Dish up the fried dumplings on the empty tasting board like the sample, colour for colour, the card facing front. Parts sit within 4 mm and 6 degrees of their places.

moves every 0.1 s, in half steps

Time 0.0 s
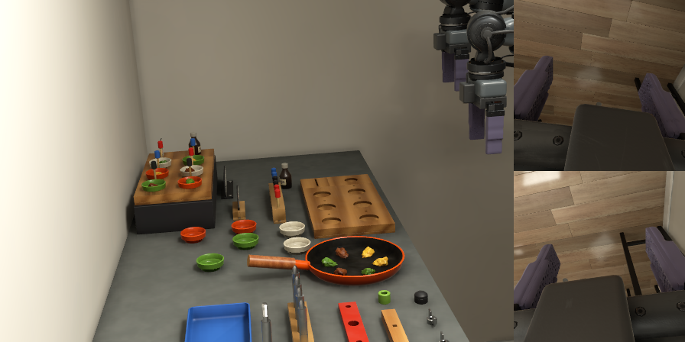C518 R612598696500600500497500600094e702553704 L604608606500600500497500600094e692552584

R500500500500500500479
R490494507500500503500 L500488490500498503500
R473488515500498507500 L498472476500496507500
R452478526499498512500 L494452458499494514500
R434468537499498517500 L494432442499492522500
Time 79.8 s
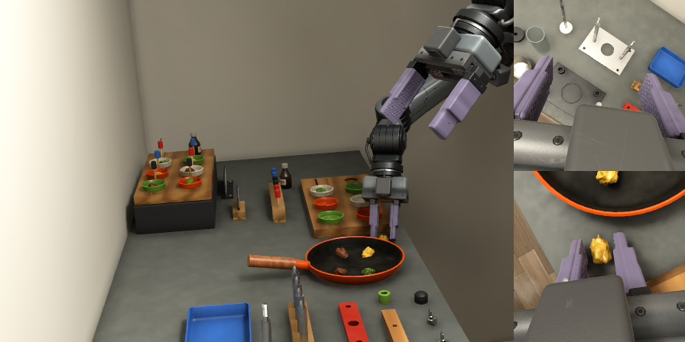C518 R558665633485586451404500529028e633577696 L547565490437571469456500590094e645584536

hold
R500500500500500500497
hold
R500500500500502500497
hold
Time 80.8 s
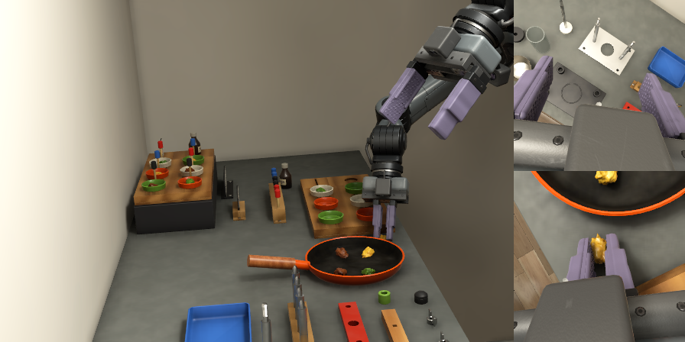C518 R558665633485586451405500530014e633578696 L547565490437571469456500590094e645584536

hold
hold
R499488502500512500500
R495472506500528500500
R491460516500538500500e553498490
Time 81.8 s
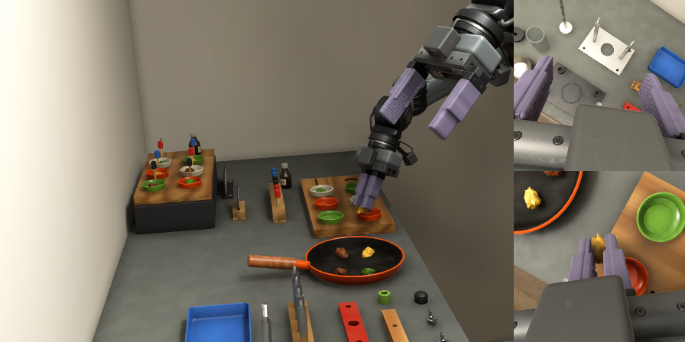C518 R548651649459586469440500580014e649576694 L547565490437571469456500590094e645584537

R457494576500550500500
R456498577502550501500
R456502577502548501500
R459502577500548500500
R460502572500550500500
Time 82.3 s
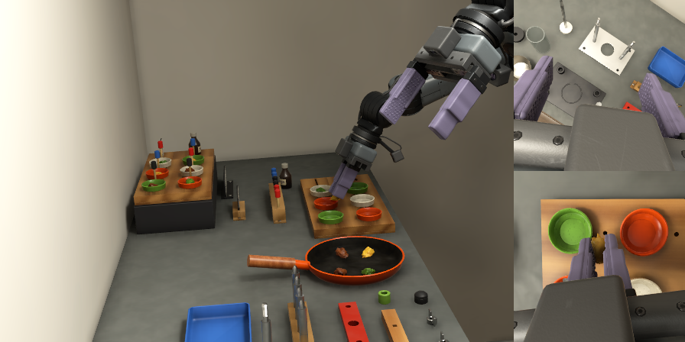C518 R536651671450586491484501599014e649578689 L547565490437571469456500590094e645584537

R466506567500550500500
R474510551502546501503
R483514535503540500500
R491512518501526498500
R496506505500510500500
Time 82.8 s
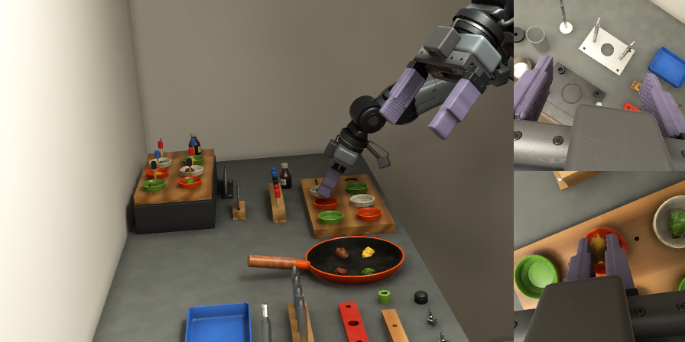C518 R530653681450586509518500598017e645580683 L547564490437571469456500590094e645584536

R500502500502502501497
hold
hold
hold
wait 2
R500508500
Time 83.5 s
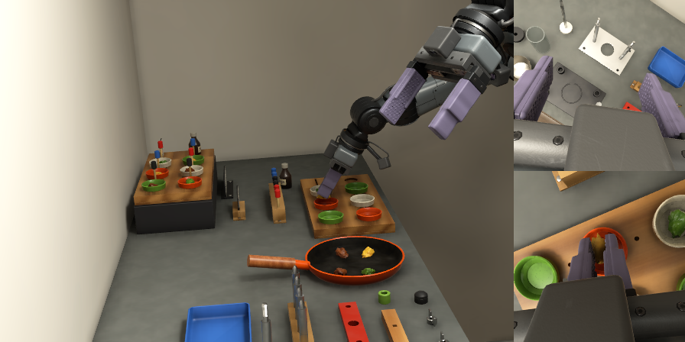C518 R530654681450586510519500598014e645580683 L547565490437571469456500590094e645584537

R500518500
R500520500
R500518500
R500514500
R500508500500500500508
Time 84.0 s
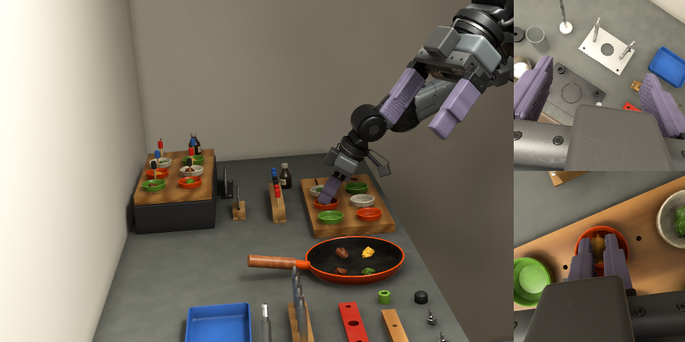C518 R530658681450586510519500598014e643581683 L547565490437571469456500590094e645584537

R500504500
hold
hold
hold
hold
R500496500
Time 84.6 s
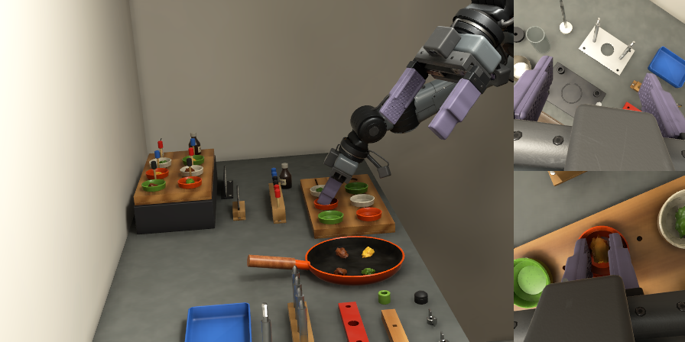C518 R530659681450586510519500598022e643581683 L547565490437571469456500590094e645584537

R500490500
R500480500
R500474497500496500500
R499476484498478499500
R500482467500458497513
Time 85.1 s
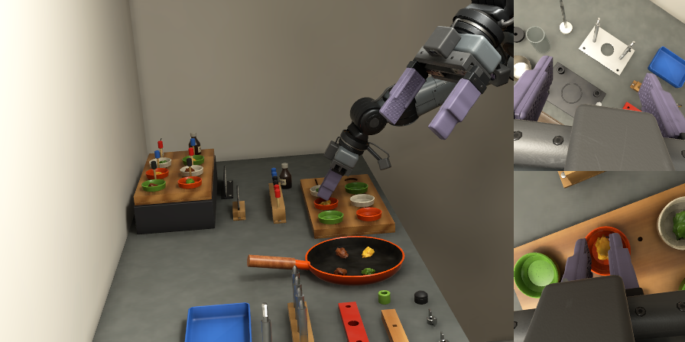C518 R530654680449586508515500599022e645580684 L547565490437571469456500590094e645584537

R499490449500444497500
R501496430500436497500
R500500417500434497500
R501504413500432497500
R502504411500432497500
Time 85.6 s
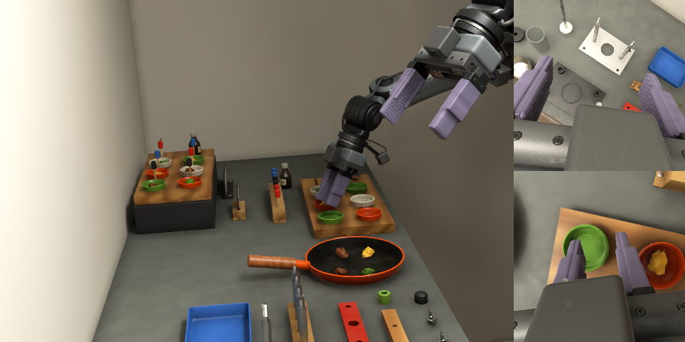C518 R531653662455587480459500591035e637580689 L547565490437571469456500590094e645584536

R504502412502434497500
R504502412502434497500
R503504414501432498500
R503502414501432498500
R505502418502434497500
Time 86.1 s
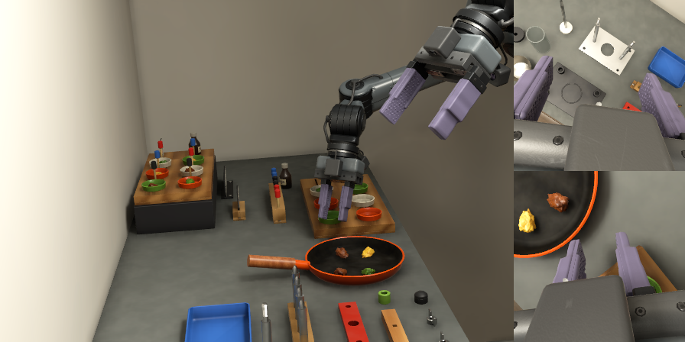C518 R532654638477589460412499548035e617579689 L547565490437571469456500590094e645584536

R505504424502434497500
R507508435501434498500
R505512454503440500500
R505514474503452500500
R503508490500472500500
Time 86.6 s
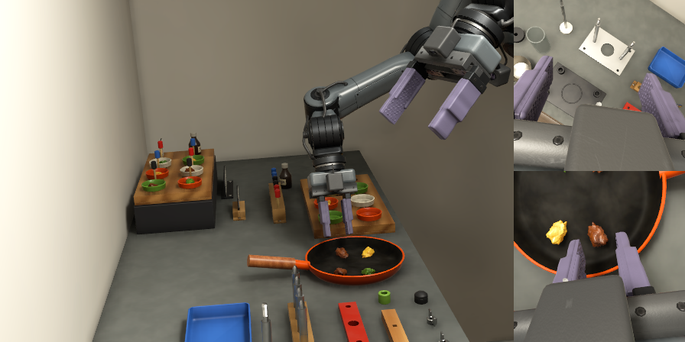C518 R534656620506590457401500485035e594574681 L547564490437571468456500590094e645584536

hold
hold
hold
R503506490500500500497
R506516482
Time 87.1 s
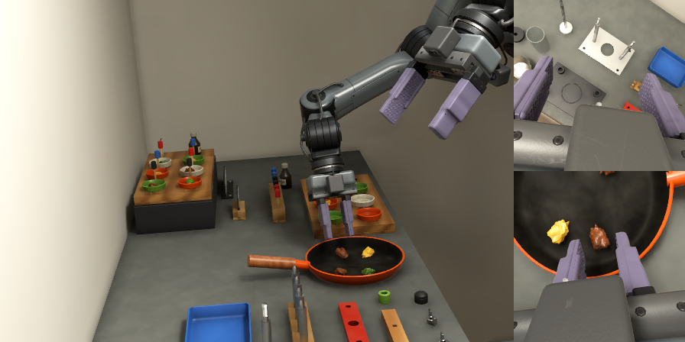C518 R534657620508590457402500481035e593574680 L547565490437571469456500590094e645584537

R504530485
R501540496
R499528502500502500497
R499512502
R500502500502500501497
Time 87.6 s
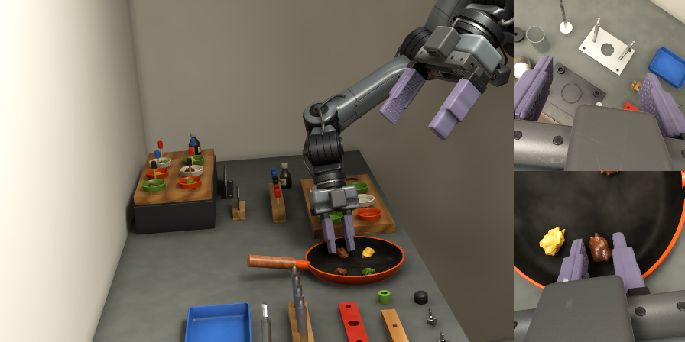C518 R535664618508590457402500482029e592574677 L547565490437571469456500590094e645584536

R500500500
R500500500500500500497
hold
R500500500500500500497
R500500500
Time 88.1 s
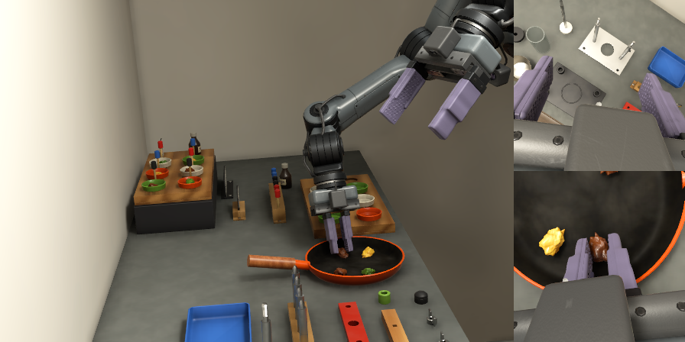C518 R535664618508590457402500481020e592574677 L547565490437571469456500590094e645584537

R500496500500504500497
R498480503500522500500
R498462509500542500497e566524523
R507450528500558500500
R512446550500566500500
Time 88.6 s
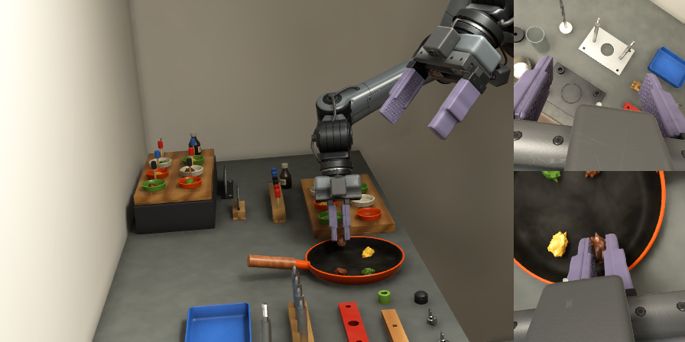C518 R535658619498590457400500504015e605578682 L547565490437571469456500590094e644584537

R517458573500568500500
R522474587500570500500
R527488593500570500500e615498527
R528498595500570500500
R528502595499568502500
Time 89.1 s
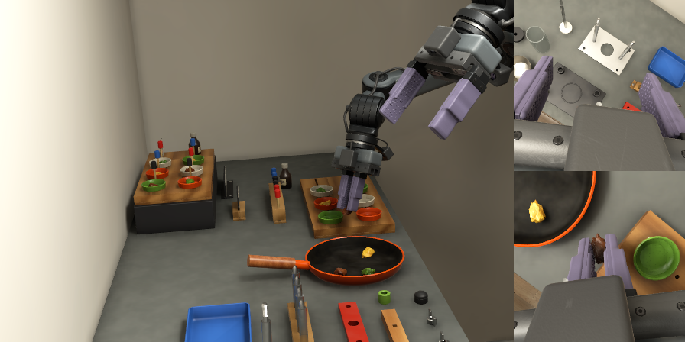C518 R541650644470590469428500570015e635579691 L547565490437571469456500590094e645584537

R529504597499568502500
R530504599500568500500
R529504597500568500500
R528504592502570501500
R527506586503568500500
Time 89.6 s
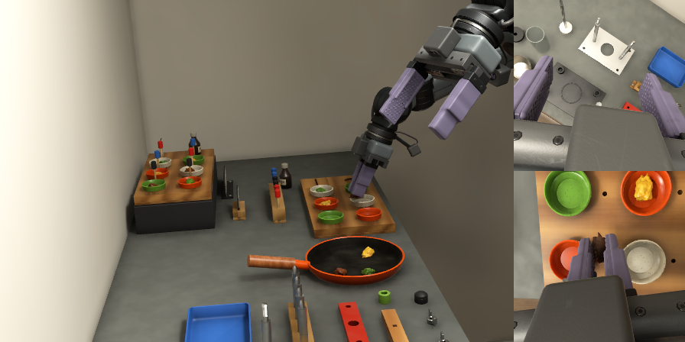C518 R549651671457590494487500599015e657575690 L547565490437571469456500590094e645584537

R523514565500560500500
R513518543500552500500
R505514519502530501500
hold
hold
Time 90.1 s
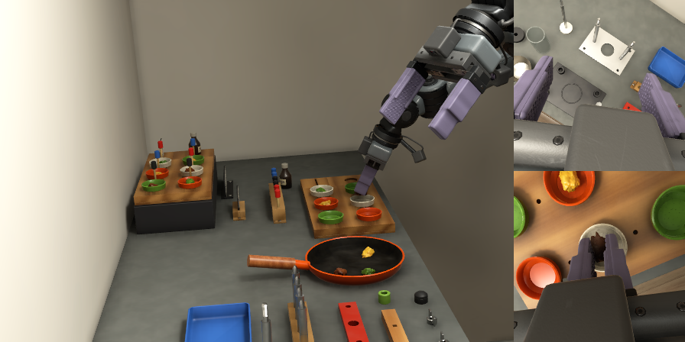C518 R553654682457590510525500597015e661575686 L547564490437571469456500590094e645584537

hold
hold
hold
hold
R500510500
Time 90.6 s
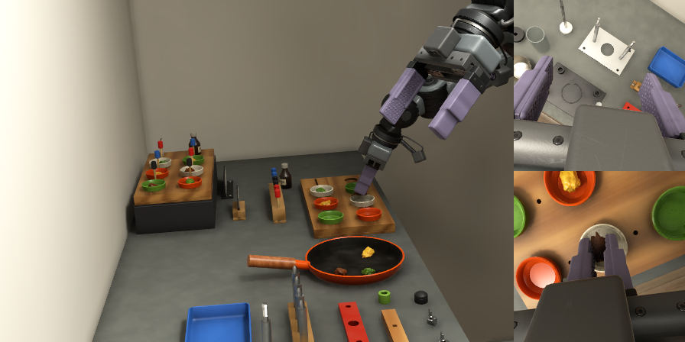C518 R553654682457590511524500597015e661575686 L547565490437571469456500590094e645584537

R502518501
R500520500
R500518500
R500514500
R500510500500500497507
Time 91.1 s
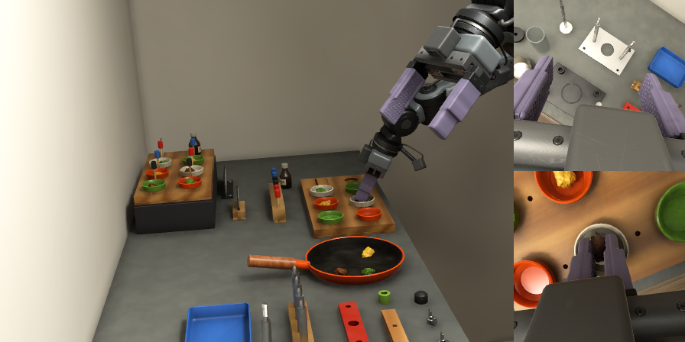C518 R553659682458590511524500597015e660575685 L547565490437571469456500590094e645584537

R500504500
hold
hold
hold
hold
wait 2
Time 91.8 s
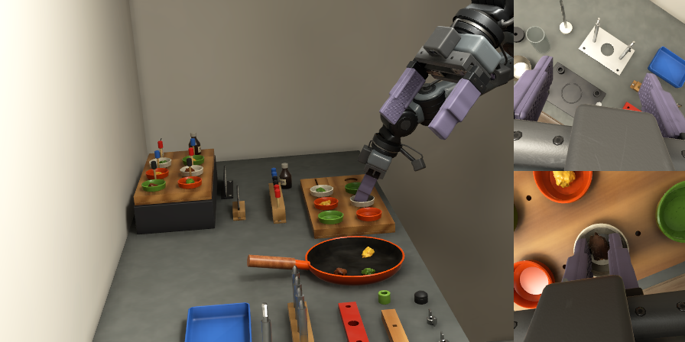C518 R553659682458590510524500597022e659576685 L547565490437571469456500590094e645584537

R500496500
R500490500
R500482500
R500474497
R499476484500494503500
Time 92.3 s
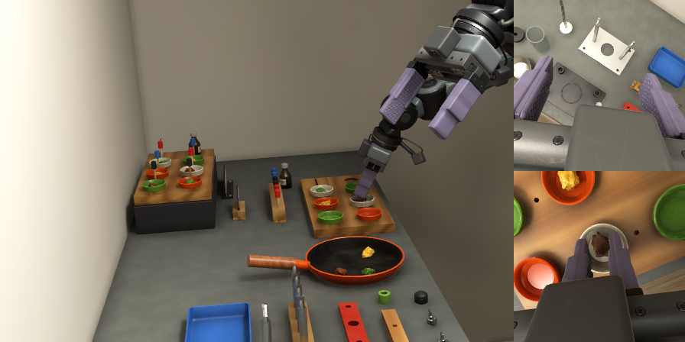C518 R552654681458590510523500597022e660575685 L547565490437571469456500590094e645584537

R499482469500486503513
R494490448500476503500
R492496428500466503500
R490500417500462503500
R491502413500462503500
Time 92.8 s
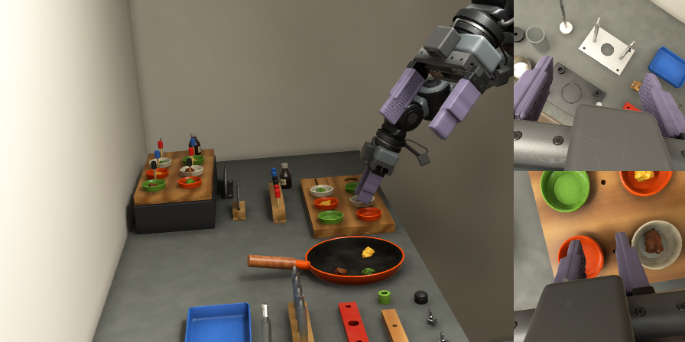C518 R551653666454589500499500600035e659575687 L547565490437571469456500590094e645584537

R492502411498464503500
R494502410498464503500
R494502410500462503500
R494502410500462503500
R494502410498462503500
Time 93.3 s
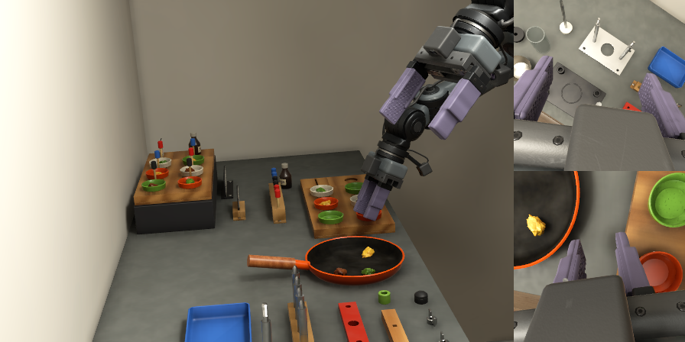C518 R549653638455587481460499592035e652578687 L547565490437571469456500590094e645584536

R494502412498462503500
R495504418498462503500
R496506426496466502500
R498510446497474500500
R500514467499482502500
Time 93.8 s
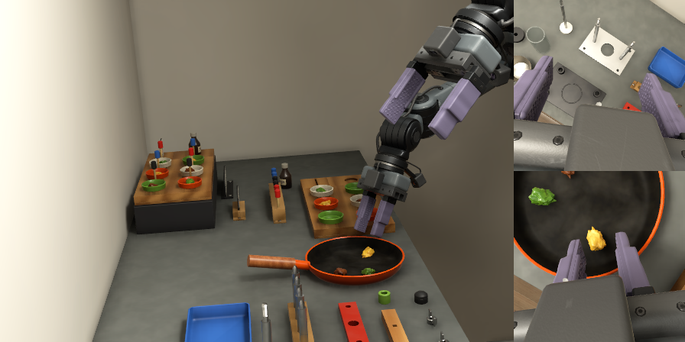C518 R548655619462586467434500575035e642581683 L547564490437571468456500590094e645584536

R500510487500490500500
R500504497
hold
hold
R495506494500500500497
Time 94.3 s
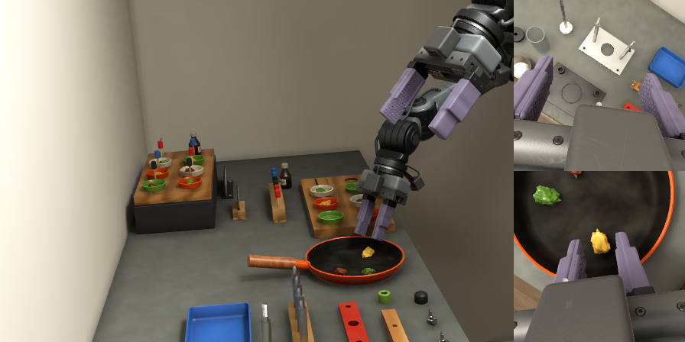C518 R548657617463586465432500573035e640581683 L547565490437571469456500590094e645584537

R491514488500500500496
R493528490
R497538498
R500528503
R500512503499500502497
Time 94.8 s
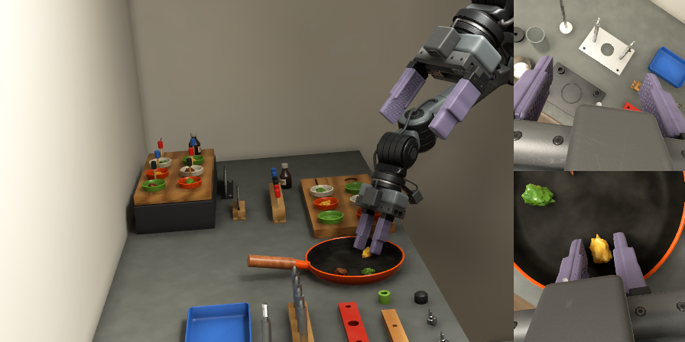C518 R547663616463586465432500573031e637582680 L547565490437571469456500590094e645584537

hold
R500500500500500500497
hold
R500500500500500500497
R500500500
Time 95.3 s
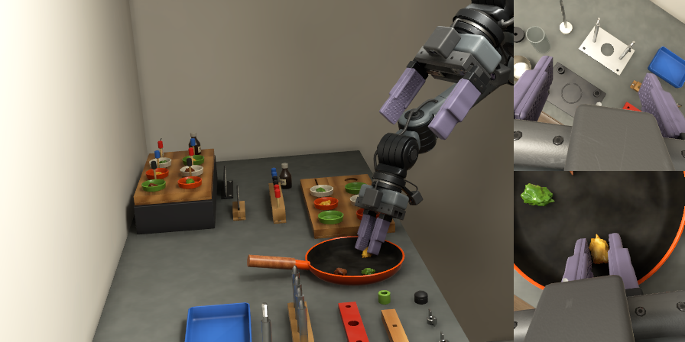C518 R547664616462586465432500573022e637582681 L547565490437571469456500590094e645584537

R500500500500500500497
hold
R500500500500500500497
hold
R500500500500500500497
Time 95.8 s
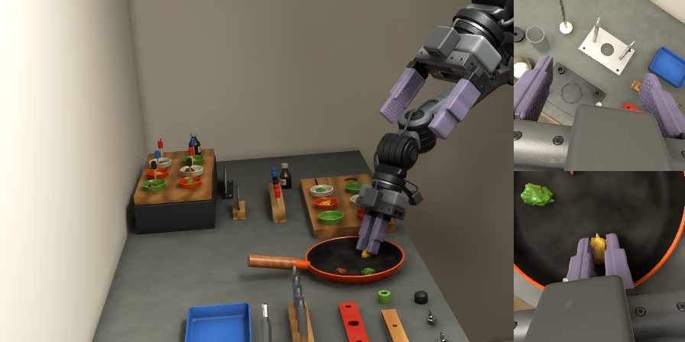C518 R547664616462586465432500573016e637582681 L547565490437571469456500590094e645584537

hold
hold
R500482503500506500500
R500460510500512500500
R502448534501524498500
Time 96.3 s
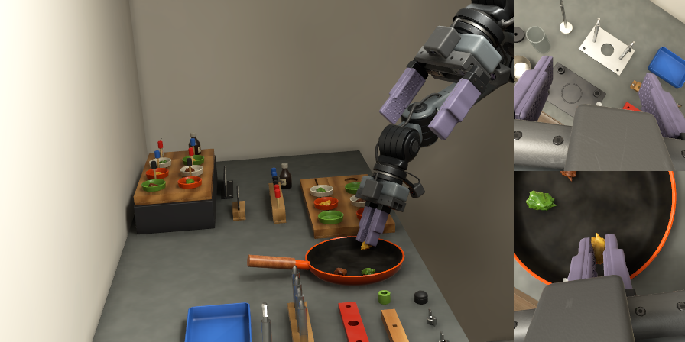C518 R547658618460586468437500578014e640582681 L547565490437571469456500590094e645584537

R501442561500534500503
R504454584500540500500
R504474601500542500500
R505490609500540500500
R505500612500540500500
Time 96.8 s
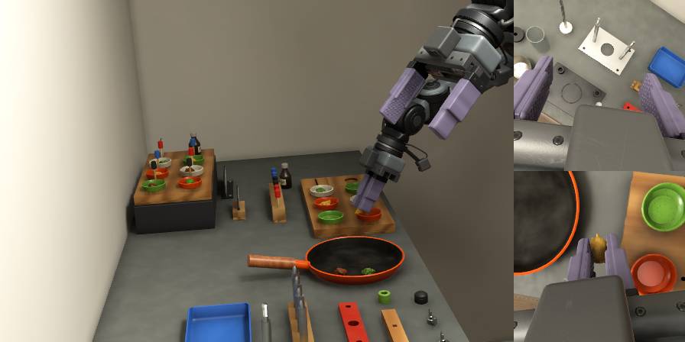C518 R548649644451586485471501596017e653577687 L547565490437571469456500590094e645584537

R507504613502542501497
R507502613502542501500
R507502613500540500500
R505502612500540500500
R506504610500542500500
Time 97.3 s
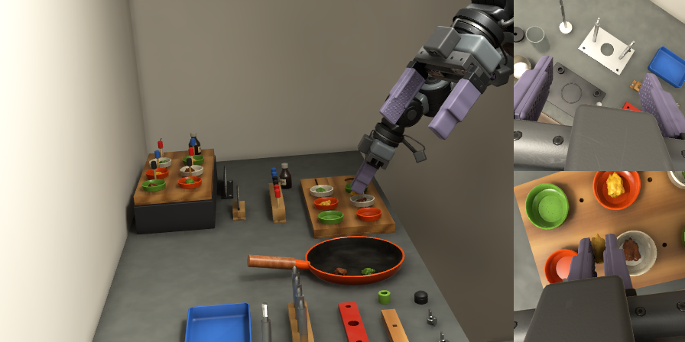C518 R549650676449586505510501599015e661574689 L547565490437571469456500590094e645584537

R509504610500542500500
R510502608500542500500
R509502607503540500500
R506510585503532500500
R505516556500524500500
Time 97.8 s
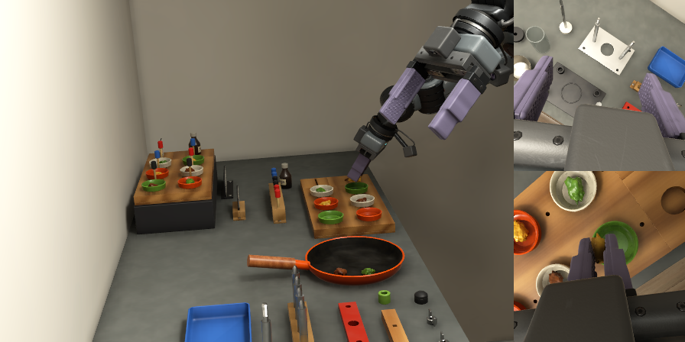C518 R551651701454586522542500591014e662574687 L547565490437571469456500590094e645584537

R504516531500514500500
hold
R499502502
hold
hold
hold
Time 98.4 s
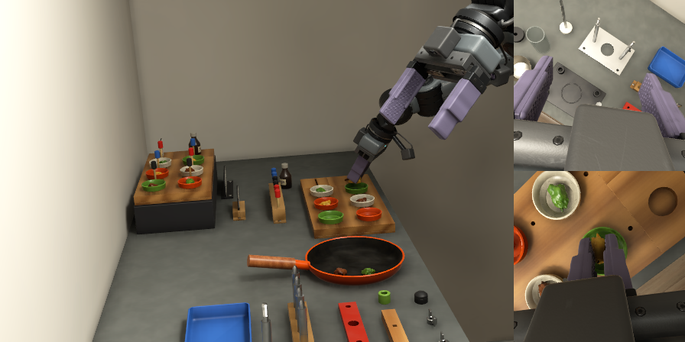C518 R552654705455586525548500588014e661575686 L547565490437571469456500590094e645584537

R500510500
R500518500
R498520499
R498518499
R500514500
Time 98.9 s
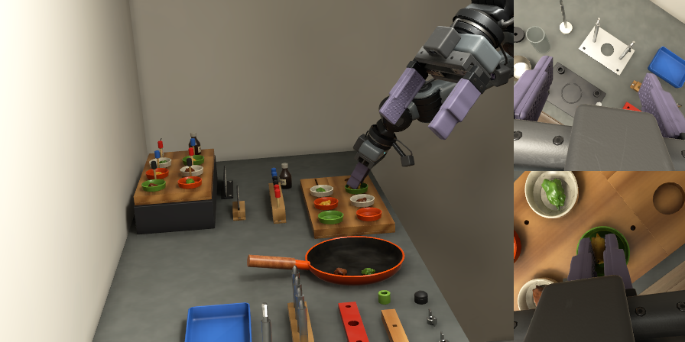C518 R551658705455586525548500588014e660575686 L547565490437571469456500590094e645584537

R502510501500500500508
hold
hold
hold
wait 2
R500496500
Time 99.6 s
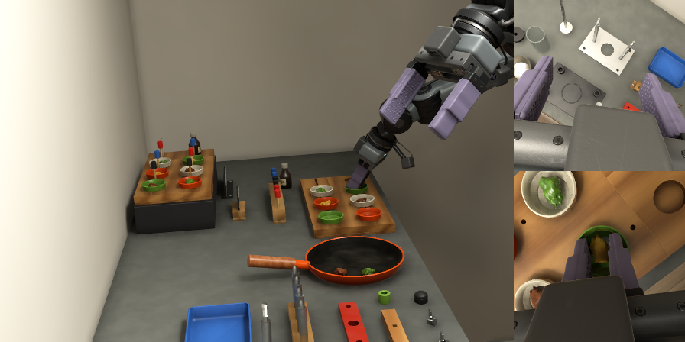C518 R552659705455586525548500588022e659576686 L547565490437571469456500590094e645584537

R500490500
R500480500
R499474494500498500500
R498476476500488500500
R494480452498474499513
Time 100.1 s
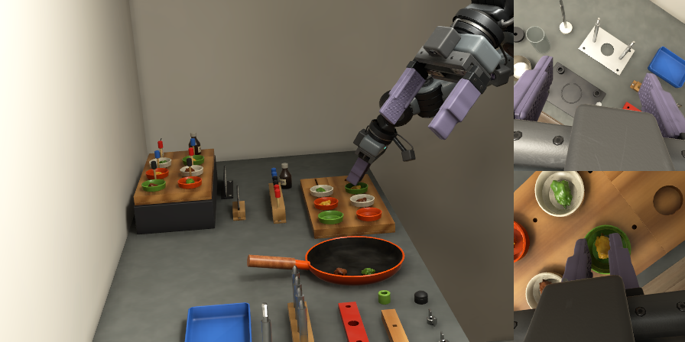C518 R551654703454586523544500590022e661575686 L547565490437571469456500590094e645584537

R488490423498454499500
R486498399500438497500
R488500387500432497500e483496535
R487502385500430497500e471500535
R489502383500430497500e458504528
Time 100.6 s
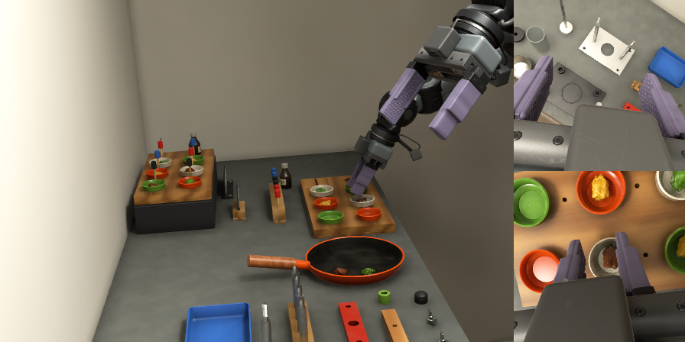C518 R548653676451587495489499599035e658573693 L547565490437571469456500590094e645584536

R490502382500430497500
R490502384500430497500
R490502384500430497500
R492502386500430497500
R493502387501430498500
